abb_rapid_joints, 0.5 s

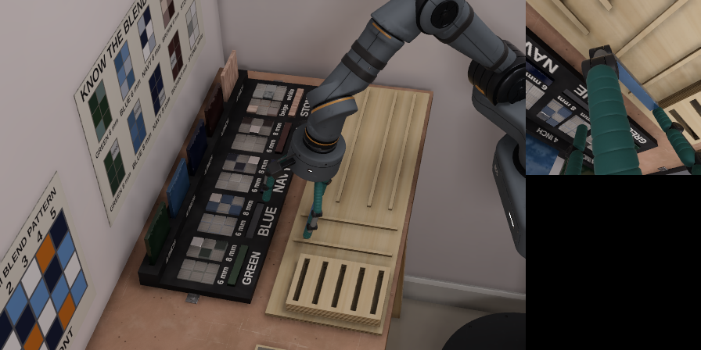R joints 59 -83 32 105 -27 39 133, 545 -14 67, 23 -8 -97, -93 27 -24, 117. Torso joints 749. Base. Camera 562 1156 1309, 3 -71 -70, -100 2 -6
MoveAbsJ [59.4,-82.6,32.3,104.7,-27.2,39.2,133.2], vmax, fine, tool0;
g_MoveTo 116.7;
Set_torso [749.3];
Set_base [0.0,0.0,0.0];

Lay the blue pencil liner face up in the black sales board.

MoveAbsJ [51.0,-64.6,44.1,82.7,-24.2,47.8,114.7], vmax, fine, tool0;
g_MoveTo 113.8;
Set_base [0.0,0.1,0.0];
